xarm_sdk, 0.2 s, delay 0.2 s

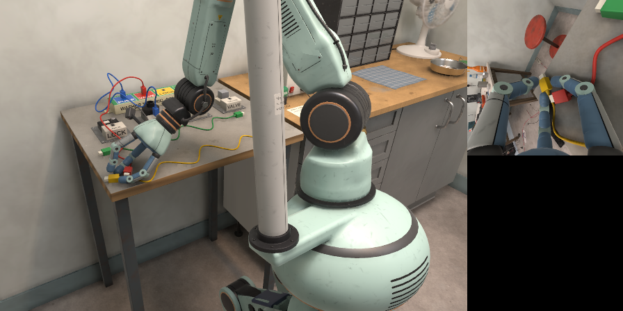R 262 363 824, 3 80 -60, -3 -60 -80, 24, tips 0 -20 147, 17 9 147, -18 9 147. Base. Camera -489 557 1317, 70 -49 -52, -56 -83 3
arm.set_servo_cartesian([262.1, 362.7, 824.4, -127.1, 0.2, -2.5])
arm.set_gripper_position(145)
arm.move_thumb(0.0, -20.2, 146.6)
arm.move_index(17.5, 9.0, 146.8)
arm.move_middle(-18.4, 9.1, 146.7)
base.move(0.0, 0.0, 0.0)

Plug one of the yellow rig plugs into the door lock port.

arm.set_servo_cartesian([261.3, 365.9, 831.4, -127.0, 0.4, -8.8])
arm.set_gripper_position(152)
arm.move_thumb(0.0, -20.9, 146.6)
arm.move_index(17.4, 11.0, 147.1)
arm.move_middle(-17.0, 11.0, 147.2)
base.move(-0.1, 0.1, 0.0)
